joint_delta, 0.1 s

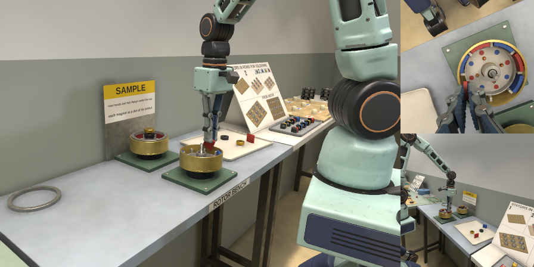R joints -25 13 -45 124 13 48 -11, 385 -97 110, 0 1 -100, 29 96 1, 6. Torso joints 280. Base. Camera 61 640 358, 42 -86 -29, -89 -45 4

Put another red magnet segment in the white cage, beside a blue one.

R486477490488470520530494 B500500500
